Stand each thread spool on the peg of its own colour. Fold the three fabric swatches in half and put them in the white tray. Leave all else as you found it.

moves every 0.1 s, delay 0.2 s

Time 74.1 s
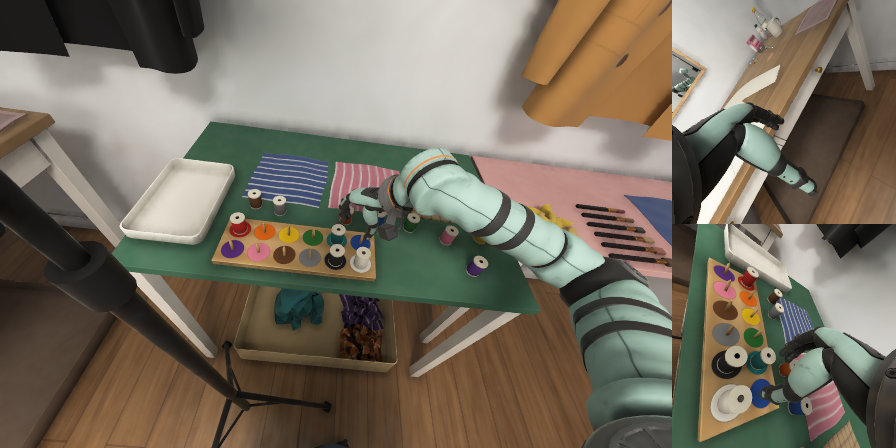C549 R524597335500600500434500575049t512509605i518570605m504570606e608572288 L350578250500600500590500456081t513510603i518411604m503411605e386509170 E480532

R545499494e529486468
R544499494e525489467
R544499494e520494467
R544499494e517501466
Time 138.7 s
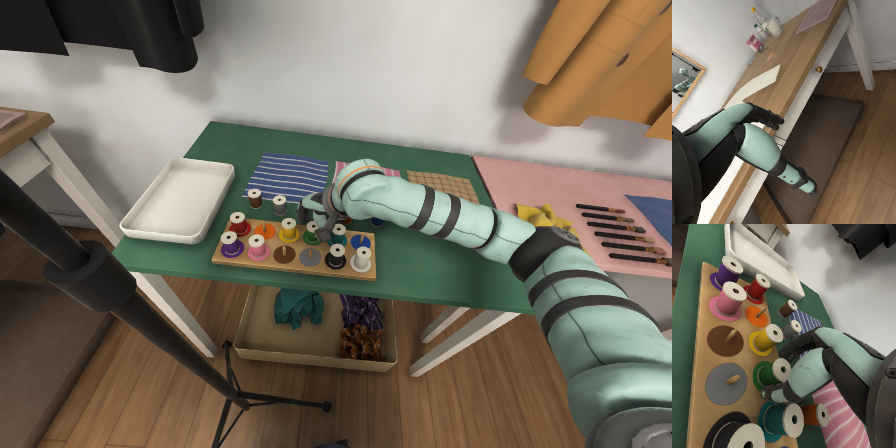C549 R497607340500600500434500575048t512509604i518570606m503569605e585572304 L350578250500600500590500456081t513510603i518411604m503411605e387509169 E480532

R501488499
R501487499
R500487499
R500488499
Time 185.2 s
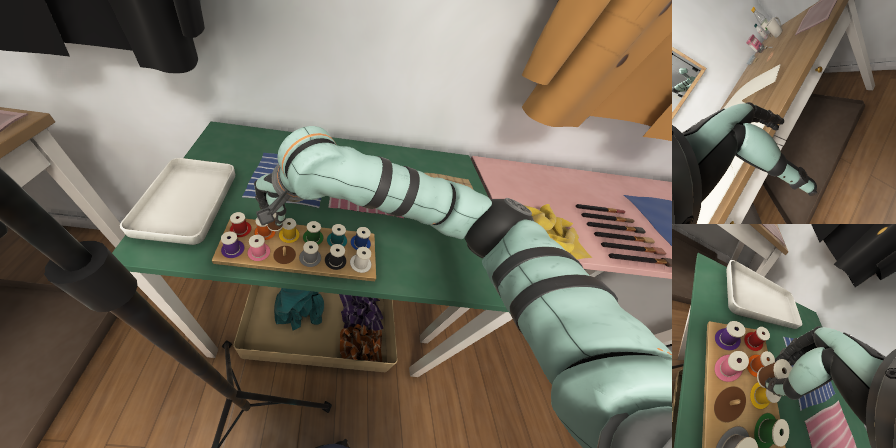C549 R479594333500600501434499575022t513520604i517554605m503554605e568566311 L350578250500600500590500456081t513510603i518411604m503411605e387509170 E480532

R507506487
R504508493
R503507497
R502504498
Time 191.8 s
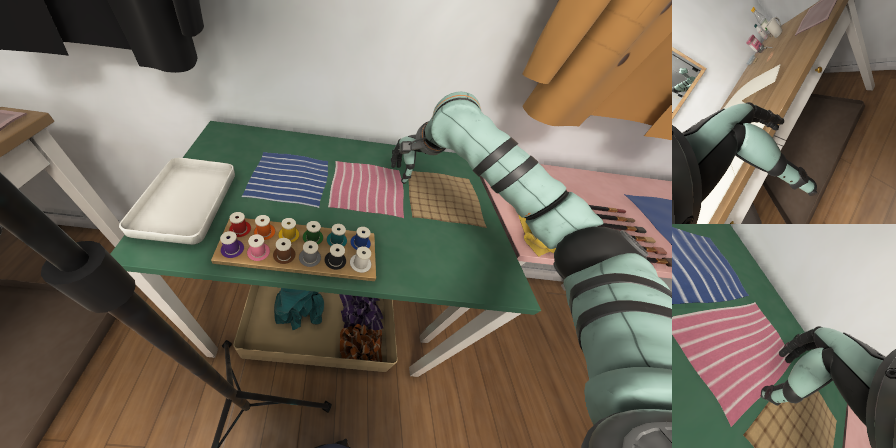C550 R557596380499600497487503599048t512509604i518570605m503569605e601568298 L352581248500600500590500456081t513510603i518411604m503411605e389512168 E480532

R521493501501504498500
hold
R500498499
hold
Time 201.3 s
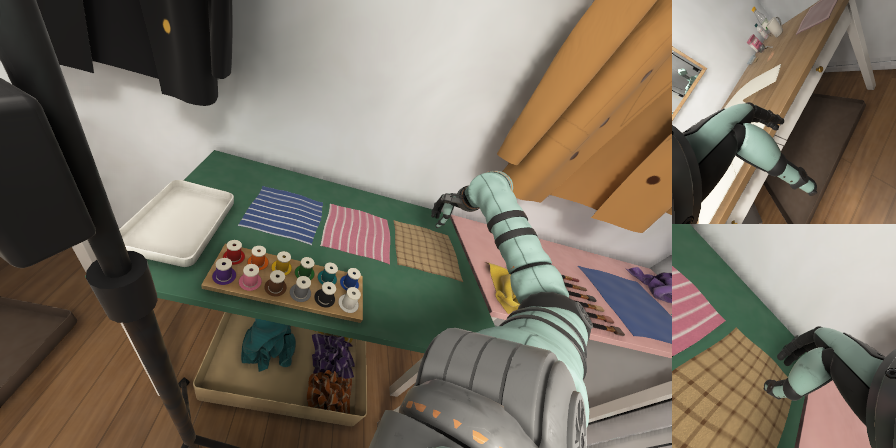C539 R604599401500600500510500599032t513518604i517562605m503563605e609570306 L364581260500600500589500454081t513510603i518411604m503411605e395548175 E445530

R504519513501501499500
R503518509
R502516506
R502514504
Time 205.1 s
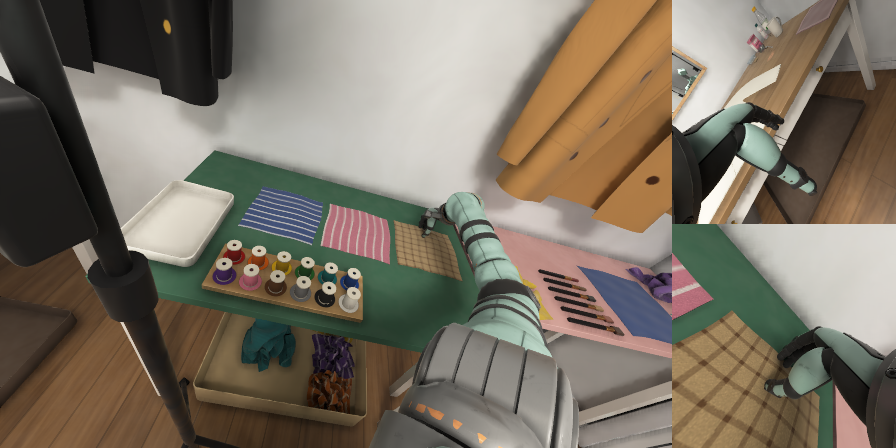C539 R607619412500600501512499599029t513519605i517562606m503559605e600577315 L364581260500600500589500454081t513510603i518411604m503411605e395548175 E445530

Rt500505500i501493500m500494500
Rt500505500i501498500m500494500
Rt500504500m500499499
Rt500505500i500500499
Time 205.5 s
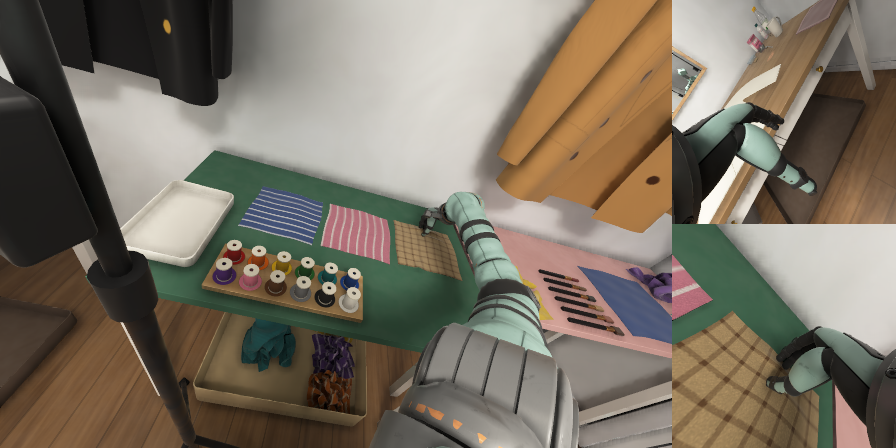C539 R607619412501600501512499599021t513524605i518559606m503557606e600577315 L364581260500600500589500454081t513510603i518411604m503411605e395548175 E445530

R501501497t500505500
R501501498t500505500
Rt500505500
Rt500506499
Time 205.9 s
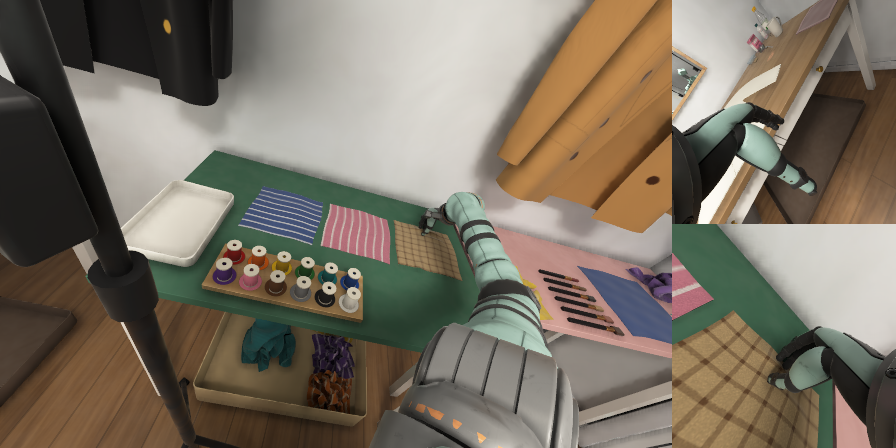C539 R607619411500600500512499599018t513527605i518559605m503557605e600577315 L364581260500600500589500454081t513510603i518411604m503411605e395548175 E445530

Rt500507499
R501502500t500509497i500496499m501498499
Rt501519492i499489497m501494498
Rt503529486i499482495m501491497
Rt503526486i499484494m500491497
R501501498t503516491i500488496m500494498
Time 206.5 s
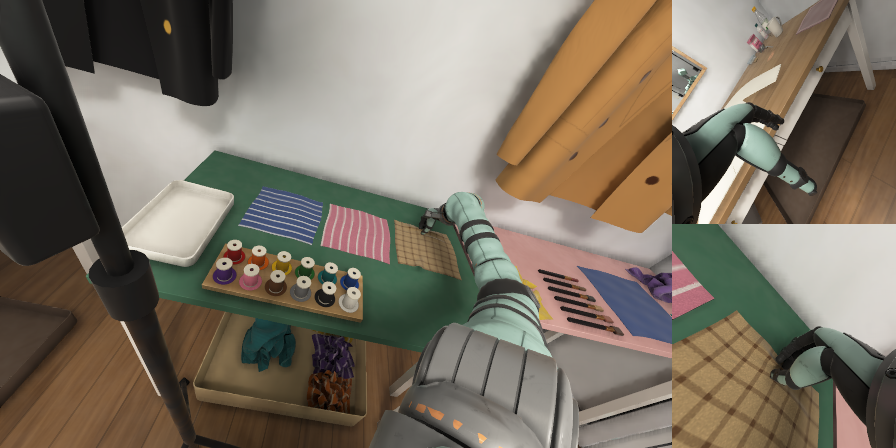C539 R606620412500600500511500599000t513542601i517552603m504552603e599578316 L364581259500600500589500455081t513510603i518411604m503411605e395549174 E445530

hold
Rt503515492i500488496m500496499
hold
R500502498t503515492i499487495m500495499
Ri499486495m500494498
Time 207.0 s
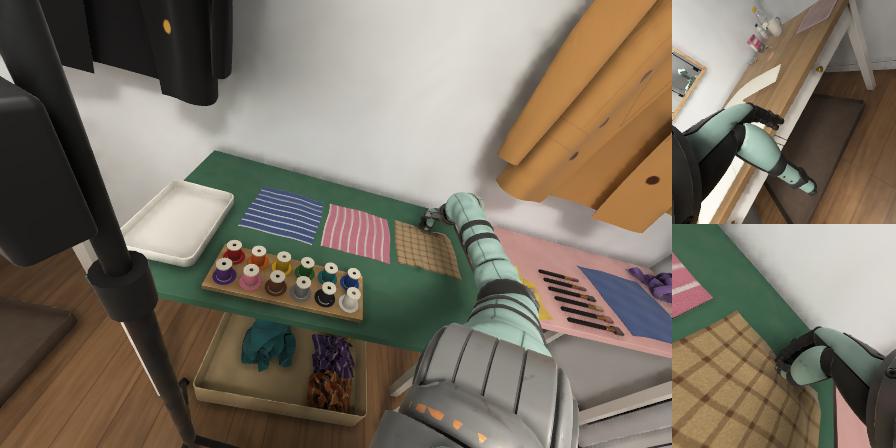C539 R607620412500600501512499599000t513545599i518552604m503550603e600577315 L364581260500600500589500454081t513510603i518411604m503411605e395548175 E445530

hold
R500502499t503515491
hold
hold
Ri499486494
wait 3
R500501498
hold
hold
R500497498
R500495497
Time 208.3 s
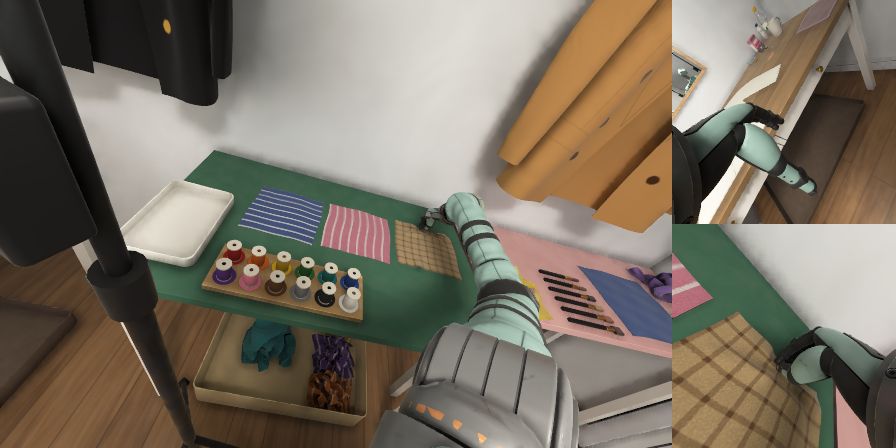C539 R607620412500600501512499599000t513546600i518551604m503550604e600577315 L364581260500600500589500454081t513510603i518411604m503411605e395548175 E445530

R500492496
R500489495t503513492i499491496m501493497
R500487493
R500486492
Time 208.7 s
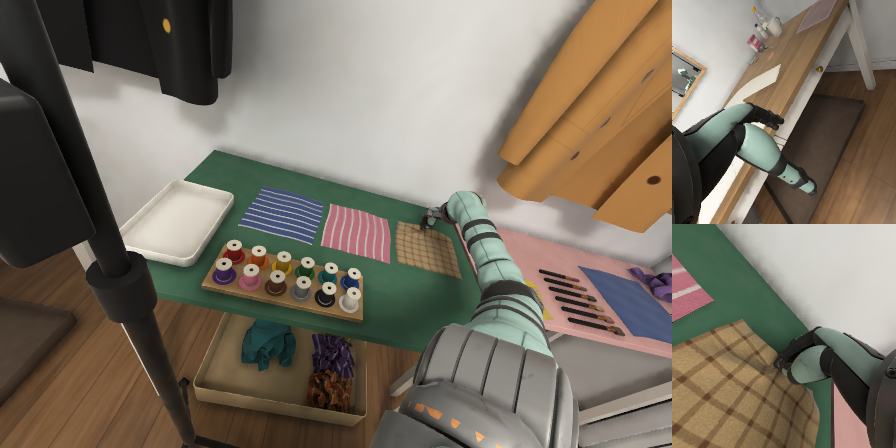C539 R607617410500600500512500599000t512547599i518546602m503550604e601576313 L364580260500600500589500454081t513510603i518411604m503411605e395548175 E445530

R499487491
R499489491
R500492494
hold
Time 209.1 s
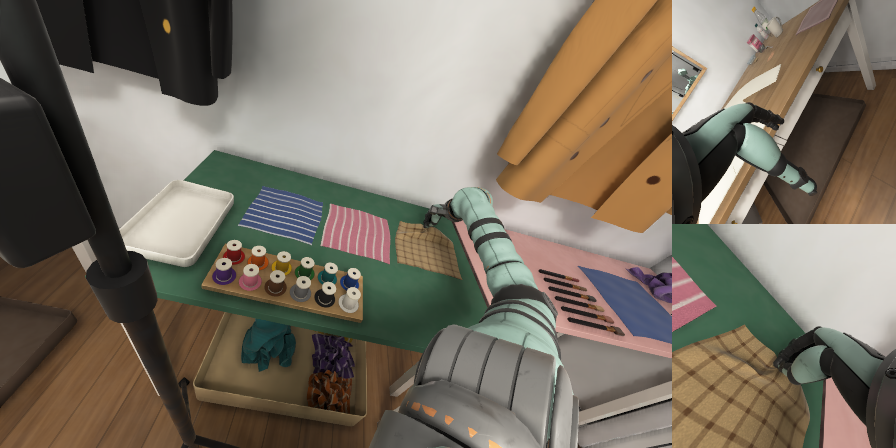C539 R607612407500600500512500599000t512547599i518546602m503550604e604575310 L364580260500600500589500454081t513510603i518411604m503411605e395548175 E445530

hold
hold
hold
R500503502
R501507506
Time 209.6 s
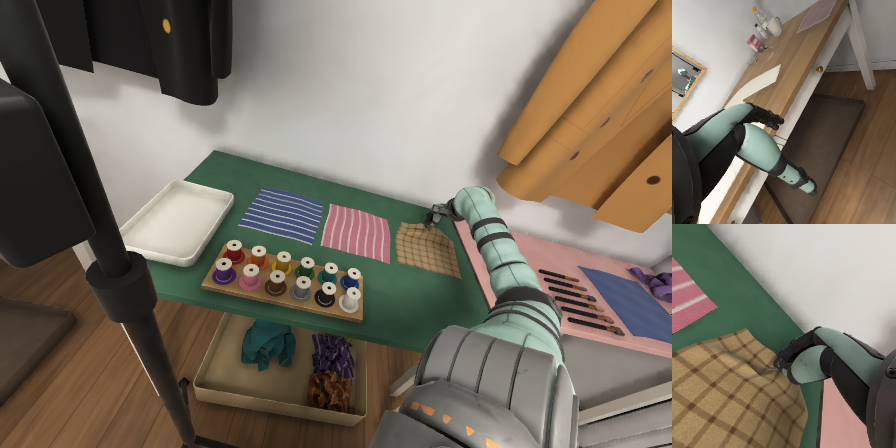C539 R607612407500600500512500599000t512547599i518546602m503550604e605575310 L364580260500600500589500454081t513510603i518411604m503411605e395548175 E445530

R501509508
R501510508
R501509507
R501507506
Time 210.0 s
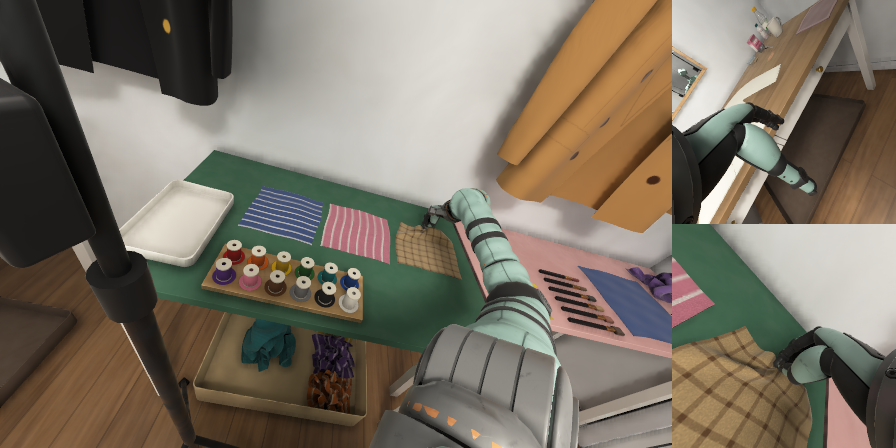C539 R607616410500600500512500599000t512547599i518546602m503550604e602575313 L364580260500600500589500454081t513510603i518411604m503411605e395548175 E445530

R500503503
R500500500
hold
hold
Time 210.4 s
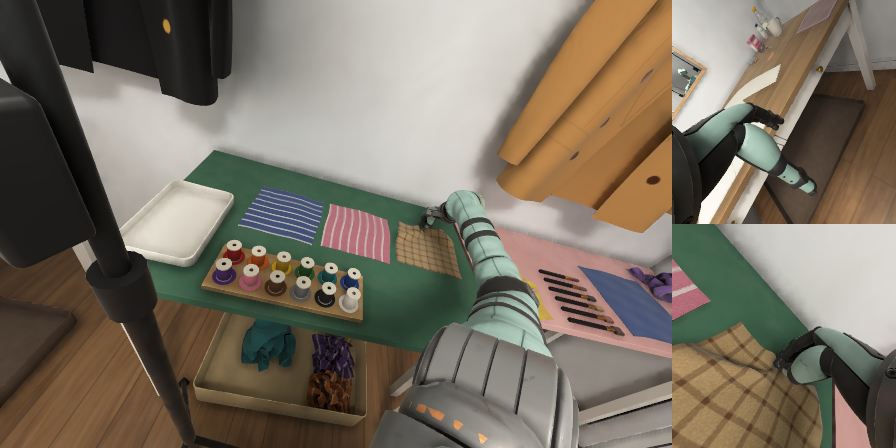C539 R607619412500600500512500599000t512547599i518546602m503550604e599576316 L364580260500600500589500454081t513510603i518411604m503411605e395548175 E445530

hold
Rt502503498i499497499m501498499
Rt501483505i500508502m501507501
Rt501471506i500516503m500513502
Rt501470506i500516502m500513501
Rt500473502i499511501m500510500
Rt500488500m500503500
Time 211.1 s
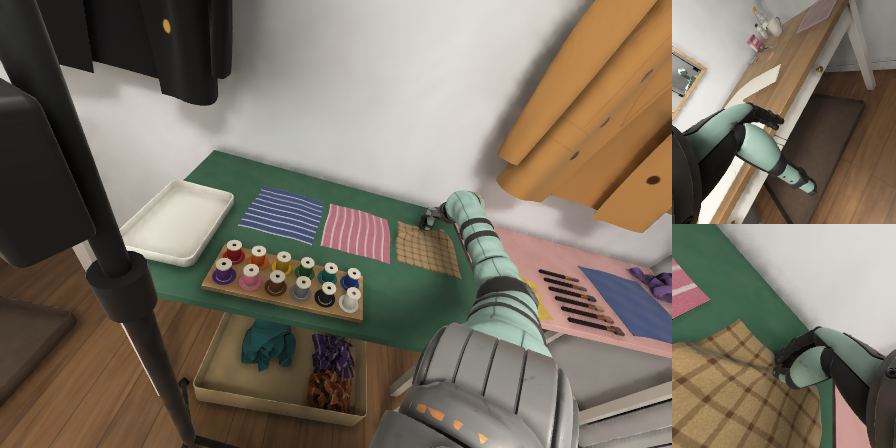C539 R607619412500600500512500599021t513526604i518559605m503561605e599576316 L364580260500600500589500454081t513510603i518411604m503411605e395548175 E445530

Rt500495500i499503500
Ri500501500
Rt500501500
Ri500499500
Ri500499500
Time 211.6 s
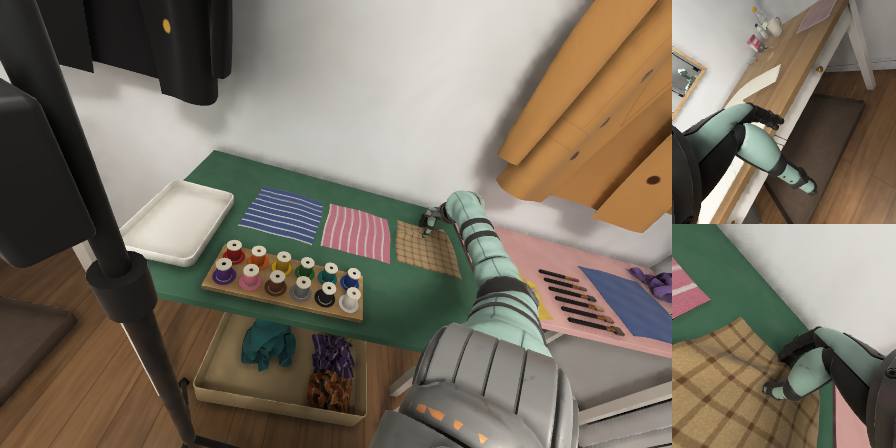C539 R607619412500600500512500599036t513515604i517564605m503564605e599576316 L364580260500600500589500454081t513510603i518411604m503411605e395548175 E445530

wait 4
R500497498
R500494498
R500491499
R498488499
R496485498
R493484497
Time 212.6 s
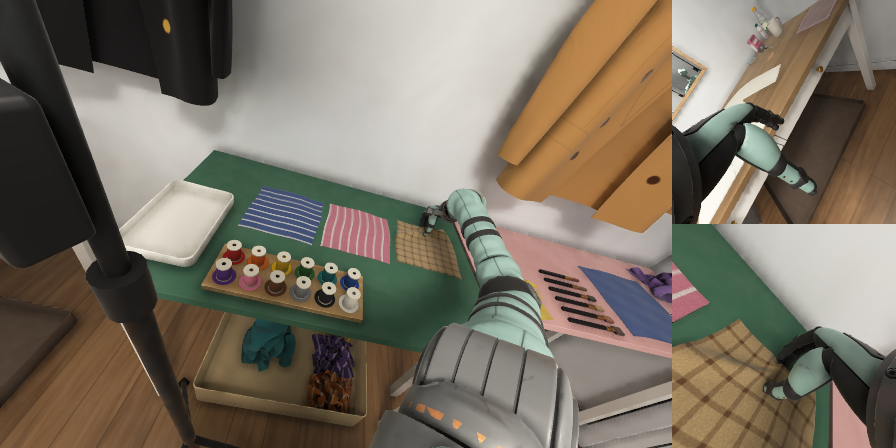C539 R607616412500600500512500599036t513515604i517563605m503564605e600575315 L364580260500600500589500454081t513510603i518411604m503411605e395548175 E445530

R491485496
R494490497
hold
hold
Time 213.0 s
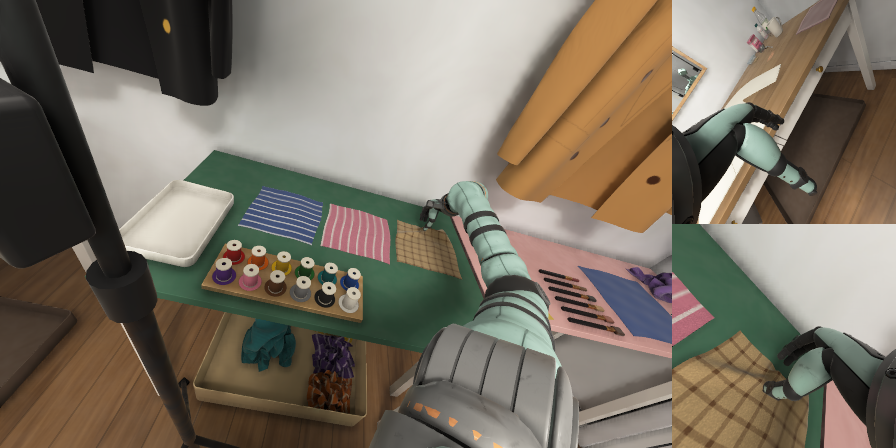C539 R604611411500600500512500599036t513515604i517563605m503564605e602574315 L364580260500600500589500454081t513510603i518411604m503411605e395548175 E445530

hold
R502498498
R504497498500501500500
R508497499500503500500
R512497499500504500500
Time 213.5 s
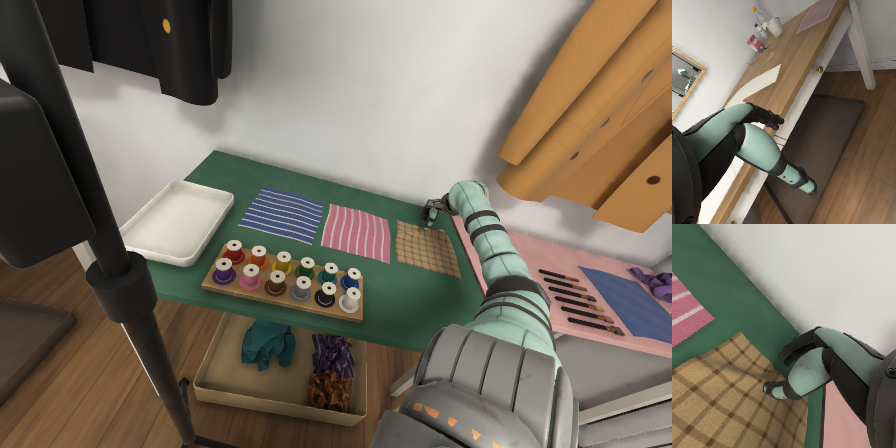C539 R605611411500600500512500599036t513515604i517563605m503564605e602573314 L364580260500600500589500454081t513510603i518411604m503411605e395548175 E445530

R516498498500504500500
R519498498500505500500
R522498498500507500500
R524498498500508500500
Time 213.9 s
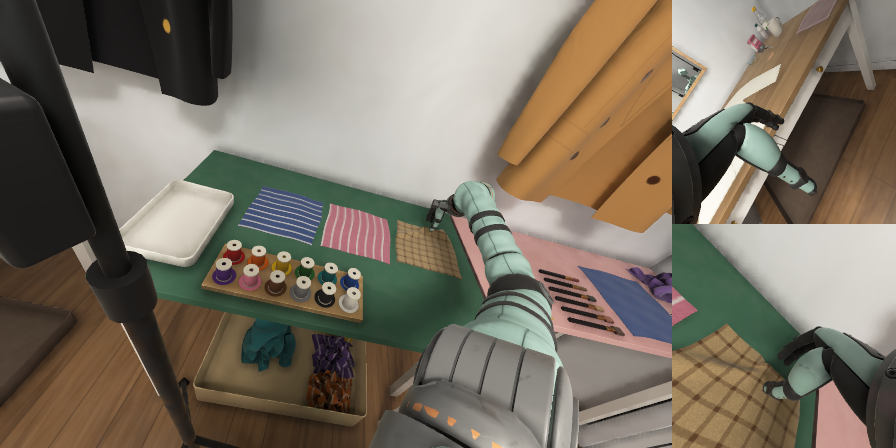C539 R612611411500600500519500598036t513515604i517563605m503564605e602572315 L364580260500600500589500454081t513510603i518411604m503411605e395548175 E445530

R523499498501507500500
R521500498501506500500
R517500498500505499500
R513499498500504499500
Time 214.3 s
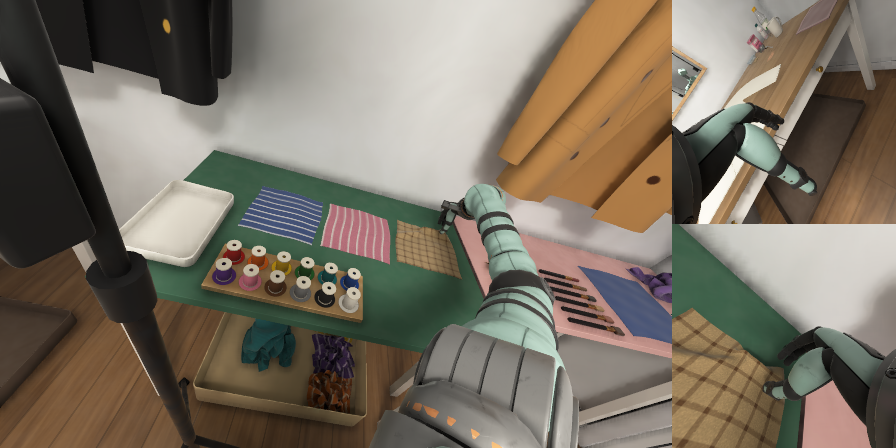C539 R622611410499600500529500596036t513515604i517563605m503564605e602571316 L364580260500600500589500454081t513510603i518411604m503411605e395548175 E445530

R509499498500503500500
R505498499
R502498499
R501498499
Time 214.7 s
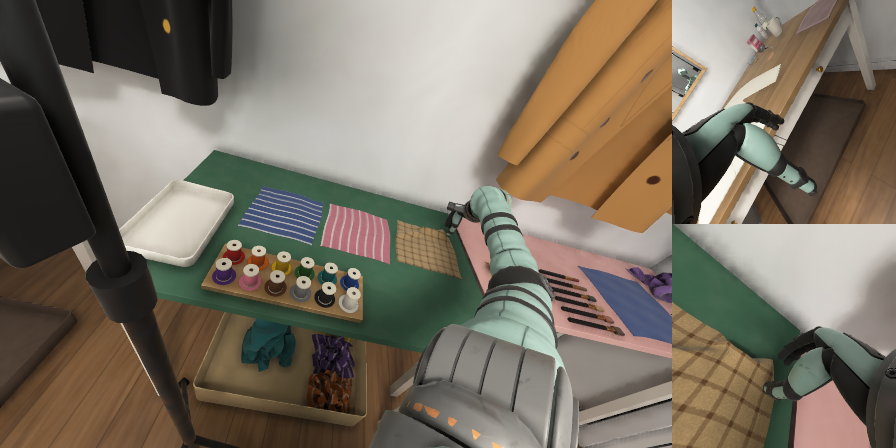C539 R626612410500600500533500594036t513515604i517563605m503564605e601570317 L364580260500600500589500454081t513510603i518411604m503411605e395548175 E445530

hold
hold
R501501499
R502505500
R502507500
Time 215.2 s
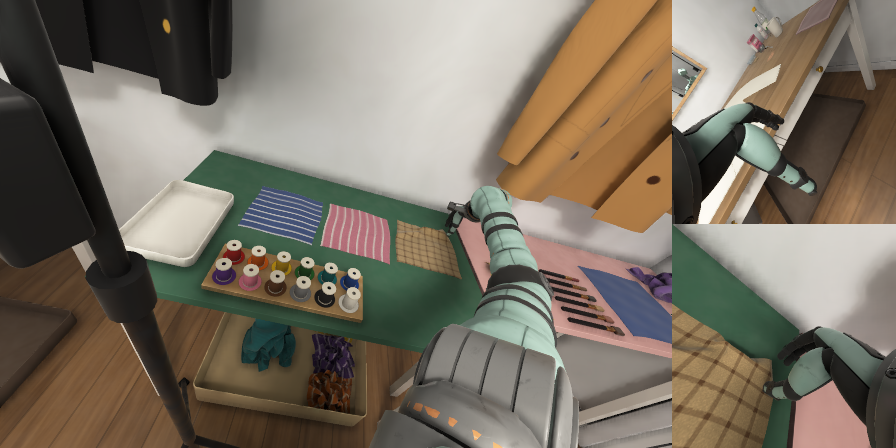C539 R626612410500600500533500594036t513515604i517563605m503564605e601570317 L364580260500600500589500454081t513510603i518411604m503411605e395548175 E445530

R501508500
R501508500
R501507499
R500504499
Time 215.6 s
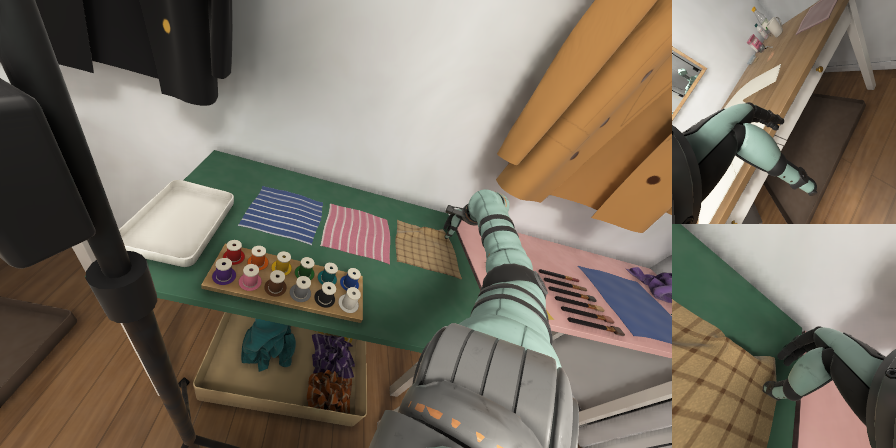C539 R627616411500600500533500594036t513515604i517563605m503564605e599571319 L364580260500600500589500454081t513510603i518411604m503411605e395548175 E445530

R500502498
R500500498
hold
hold
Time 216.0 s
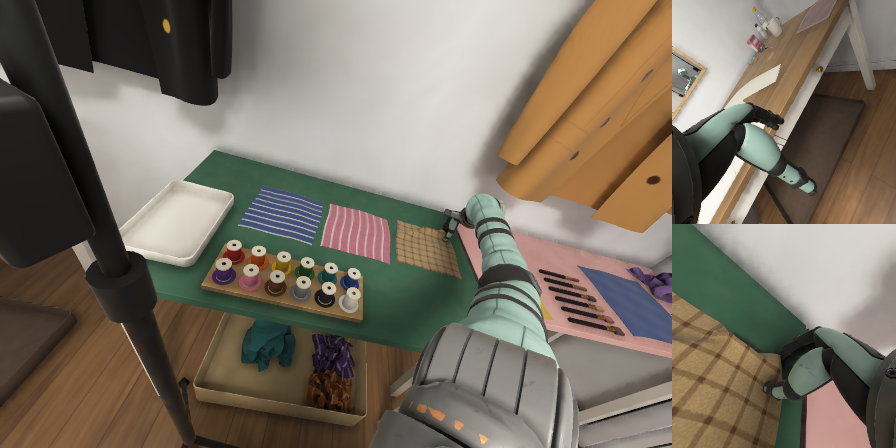C539 R627619411500600500533500594036t513515604i517563605m503564605e598572319 L364580260500600500589500454081t513510603i518411604m503411605e395548175 E445530

R500499499
R500500499
R500500499
R500501499
hold
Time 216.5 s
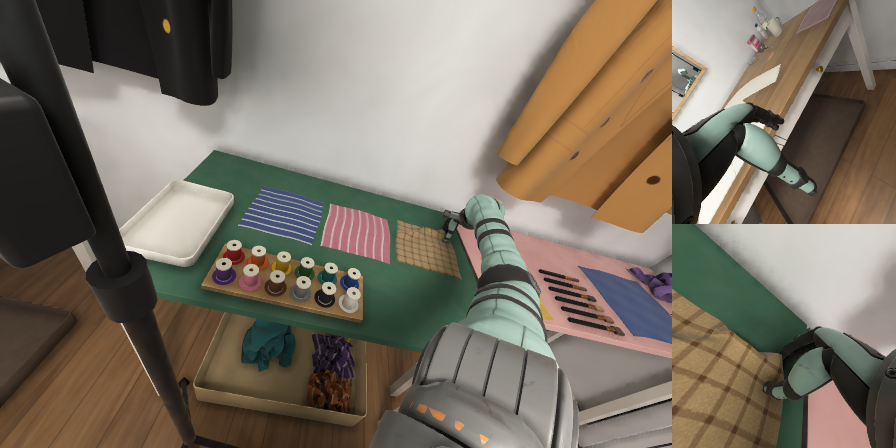C539 R627619411500600500533500594036t513515604i517563605m503564605e598572319 L364580260500600500589500454081t513510603i518411604m503411605e395548175 E445530

hold
R500501499
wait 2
Rt500505500i500495500m500495500
hold
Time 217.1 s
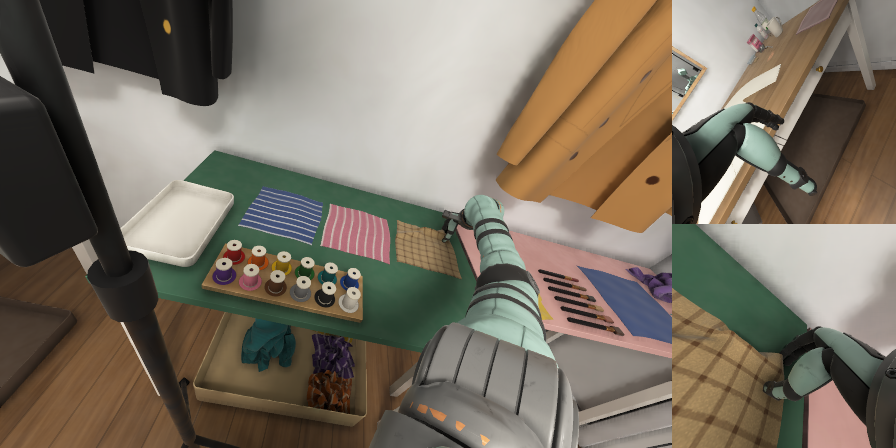C539 R627619411500600500533500594036t513515604i517563605m503564605e598572320 L364581260500600500589500454081t513510603i518411604m503411605e395548175 E445530

hold
Rt500505500i500495500m500495500
Rt500505500i500495500m500495500
Rt500505500i500495500m500495500
Rt500501500i500494500m500495500
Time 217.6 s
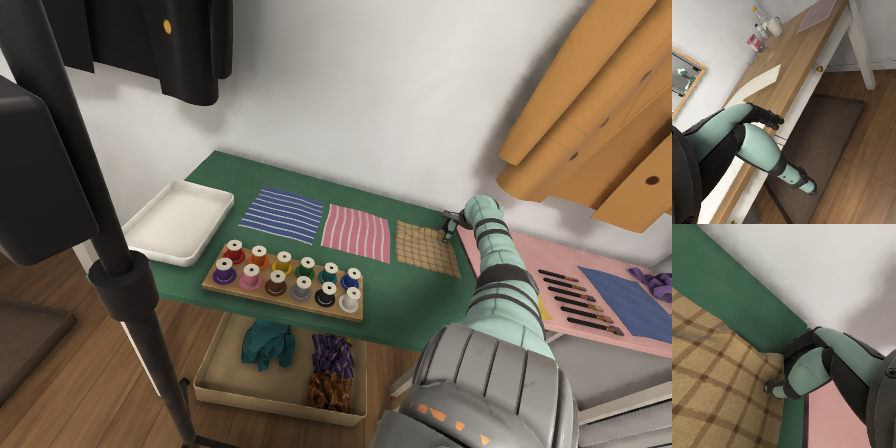C539 R627619411500600500533500594030t512516605i517558605m503558605e598572320 L364581260500600500589500454081t513510603i518411604m503411605e395548175 E445530

Ri500495500m500495500
Ri500495500m500495500
Ri500494500m500495500
Ri500493500m500495500
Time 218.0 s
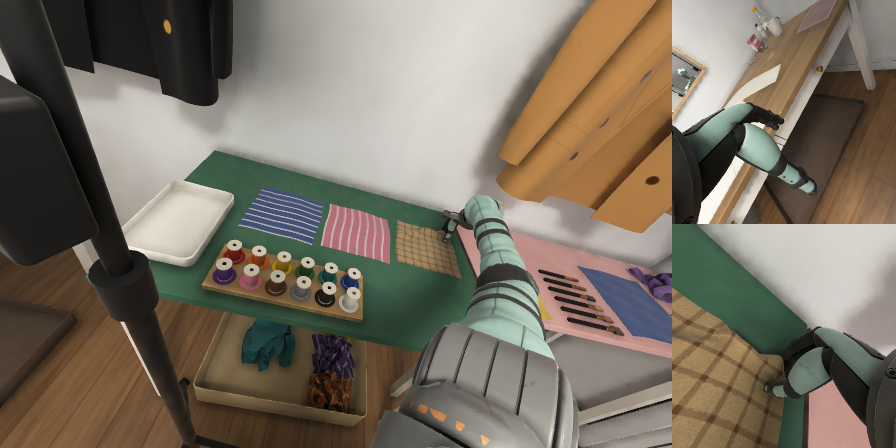C539 R627619411500600500533501594025t512516605i517553606m503553605e598572320 L364581260500600500589500454081t513510603i518411604m503411605e395548175 E445530

Ri500492500m500495500
Ri500491499m500494500
Ri500489498m500494500
Ri500488497m500494500
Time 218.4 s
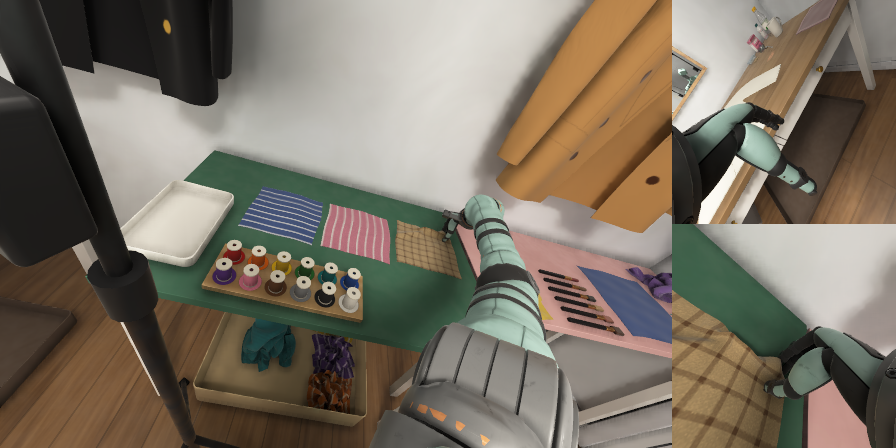C539 R627619412500600500533500594020t512517605i517550607m503547606e598572320 L364581260500600500589500454081t513510603i518411604m503411605e395548175 E445530

R500501498m500494500
Rt501514497i499492497m501496498
Rt502526493i498488494m501493495
Rt504533488i498483491m501491494
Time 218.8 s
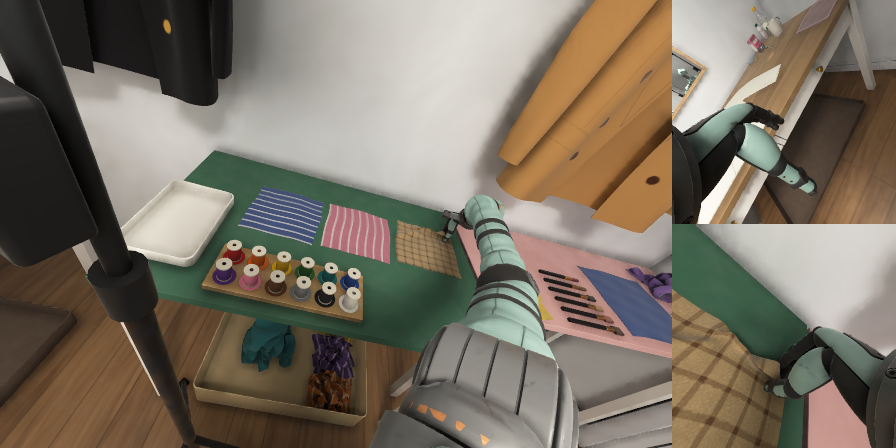C539 R627619412500600500533500594010t512517605i518538604m503540606e598572320 L364581260500600500589500454081t513510603i518411604m503411605e395548175 E445530

Rt503528489m501492495
R501501499t503527489i497485491
Rt503528488i497484490m501492496
hold
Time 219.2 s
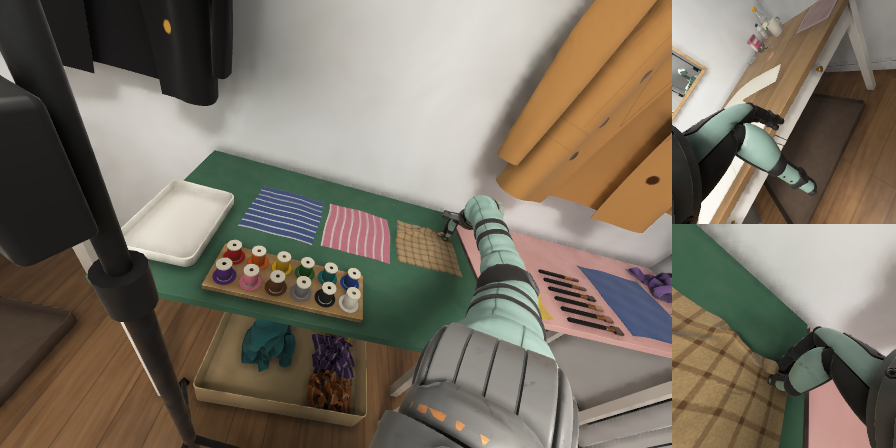C539 R627619411500600500533500594000t513526604i517536603m504536603e598572319 L364581260500600500589500454081t513510603i518411604m503411605e395548175 E445530

Rt503529487
Rt503529488
R501502500
Ri497484490
hold
R501502500
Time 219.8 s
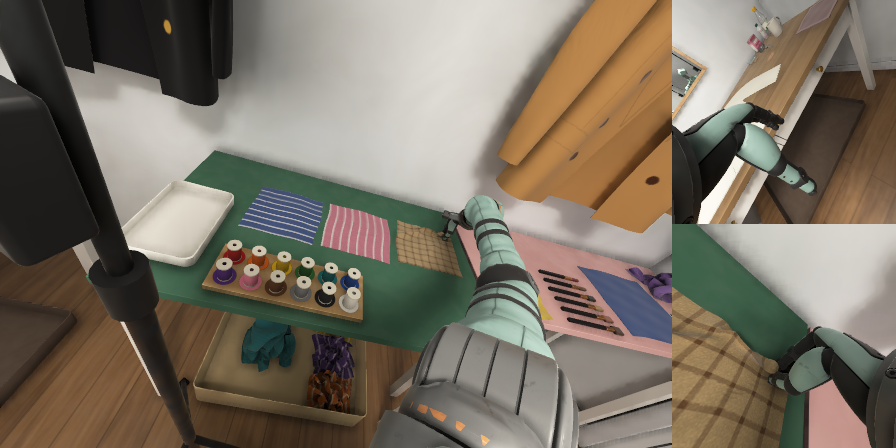C539 R627619411500600500533500594000t513527604i518536603m503536604e598572320 L364581260500600500589500454081t513510603i518411604m503411605e395548175 E445530

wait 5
R501501500
hold
R501502500
hold
hold
hold
R501496499502500500500
R501492498504500499500
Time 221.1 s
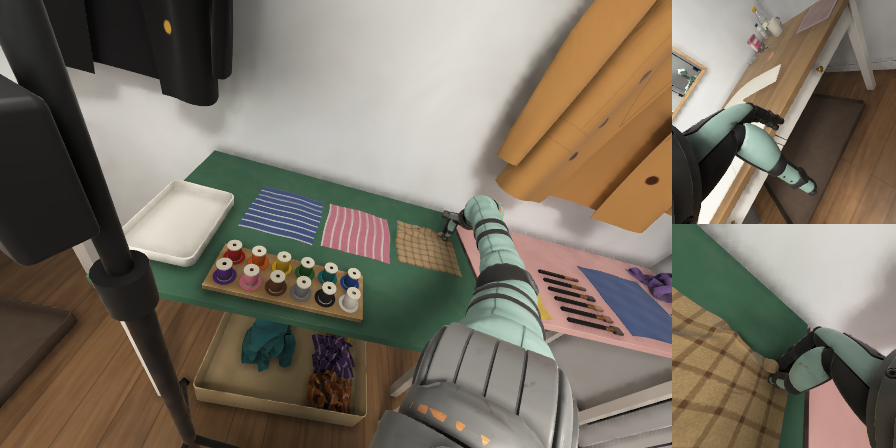C539 R626620411500600500533501594000t513527604i518537604m503536604e597573320 L364581259500600500589500455081t513510603i518411604m503411605e395549175 E445530

R500488496505501499500t503528487
R499484494505501500500
R499483491506500500500
R499483489506499499500
